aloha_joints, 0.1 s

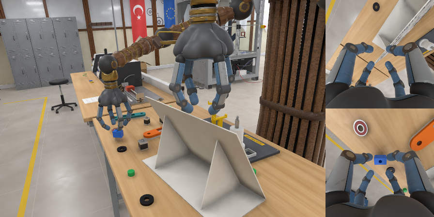R joints 25 74 -92 58 77 -79 -63, 848 -193 86, 0 0 -100, -12 99 0, 63, tips 0 -41 179, 41 0 179, 0 41 179, -41 0 179. L joints 54 84 -81 93 84 -99 128, 731 362 322, 0 0 -100, 0 -100 0, 58, tips 0 39 179, 39 0 179, 0 -38 179, -39 0 179. Torso joints 409. Base. Camera 1018 793 491, -36 -87 -33, -91 40 -6
[0.943, 1.466, -1.411, 1.616, 1.470, -1.732, 2.227, 0.30, 0.000, 0.039, 0.179, 0.039, 0.000, 0.179, 0.000, -0.038, 0.179, -0.039, 0.000, 0.179, 0.442, 1.284, -1.613, 1.011, 1.346, -1.381, -1.091, 0.32, 0.000, -0.041, 0.179, 0.041, 0.000, 0.179, 0.000, 0.041, 0.179, -0.041, 0.000, 0.179, 0.409, 0.000, 0.000, 0.000]

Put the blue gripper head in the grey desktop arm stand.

[0.943, 1.466, -1.411, 1.616, 1.470, -1.732, 2.227, 0.29, 0.000, 0.039, 0.179, 0.039, 0.000, 0.178, 0.000, -0.039, 0.179, -0.039, 0.000, 0.178, 0.436, 1.273, -1.615, 0.996, 1.340, -1.373, -1.105, 0.30, 0.000, -0.038, 0.179, 0.038, 0.000, 0.179, 0.000, 0.038, 0.179, -0.038, 0.000, 0.179, 0.409, 0.000, 0.000, 0.000]
